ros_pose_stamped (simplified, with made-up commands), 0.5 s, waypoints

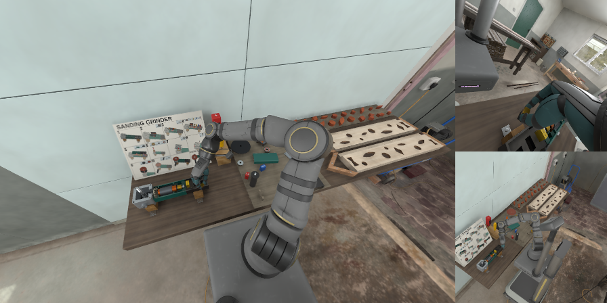R 321 159 135, -21 5 -98, -52 84 16, 4, tips 13 27 105, 14 48 106, 6 38 53. Base. Camera 14 138 676, 63 -17 -76, -27 -96 0
pose: {position: {x: 0.3209, y: 0.1595, z: 0.1349}, orientation: {x: 0.279, y: -0.954, z: -0.053, w: 0.097}}
gripper: {position: 0.0036}
thumb: {thumb_x: 0.0128, thumb_y: 0.0268, thumb_z: 0.1047}
index: {index_x: 0.0137, index_y: 0.0484, index_z: 0.1056}
middle: {middle_x: 0.0058, middle_y: 0.0377, middle_z: 0.0527}
base: {forward: 0.0000, left: 0.0000, turn_left: 0.000}

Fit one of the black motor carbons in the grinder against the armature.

pose: {position: {x: 0.3782, y: 0.2470, z: 0.1333}, orientation: {x: 0.075, y: -0.990, z: -0.103, w: 0.060}}
gripper: {position: 0.0005}
thumb: {thumb_x: 0.0148, thumb_y: 0.0388, thumb_z: 0.1006}
index: {index_x: 0.0158, index_y: 0.0366, index_z: 0.1010}
middle: {middle_x: 0.0058, middle_y: 0.0377, middle_z: 0.0526}
base: {forward: -0.0001, left: 0.0001, turn_left: 0.000}
